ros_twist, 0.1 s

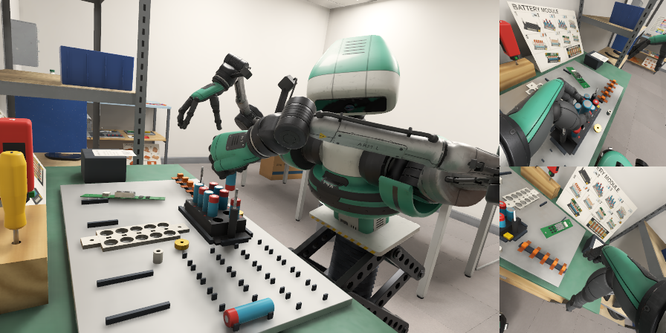R 421 -308 185, 0 0 -100, 100 0 0, 96, tips 15 -12 123, 21 106 124, 4 106 125, -13 107 122, -28 104 102. L 498 36 153, -44 -59 -68, -80 60 0, 6, tips 15 -33 124, 15 -63 125, 7 -45 63, -11 -43 56, -22 -42 51. Base. Camera 821 586 313, -54 -81 -24, -84 52 13

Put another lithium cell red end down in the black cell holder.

right_twist: {linear: {x: 0.000, y: 0.000, z: 0.000}, angular: {x: 0.00, y: 0.00, z: 0.00}}
right_gripper: {position: 0.096}
right_thumb: {thumb_x: 0.000, thumb_y: 0.000, thumb_z: 0.000}
right_index: {index_x: 0.000, index_y: 0.000, index_z: 0.000}
right_middle: {middle_x: 0.000, middle_y: 0.000, middle_z: 0.000}
right_ring: {ring_x: 0.000, ring_y: 0.000, ring_z: 0.000}
right_little: {little_x: 0.000, little_y: 0.000, little_z: 0.000}
left_twist: {linear: {x: 0.100, y: 0.067, z: -0.012}, angular: {x: 0.01, y: 0.05, z: -0.87}}
left_gripper: {position: 0.000}
left_thumb: {thumb_x: 0.000, thumb_y: 0.000, thumb_z: 0.000}
left_index: {index_x: 0.000, index_y: 0.000, index_z: 0.000}
left_middle: {middle_x: 0.000, middle_y: 0.000, middle_z: 0.000}
left_ring: {ring_x: 0.000, ring_y: 0.000, ring_z: 0.000}
left_little: {little_x: 0.000, little_y: 0.000, little_z: 0.000}
cmd_vel: {linear: {x: 0.000, y: 0.000}, angular: {z: 0.00}}
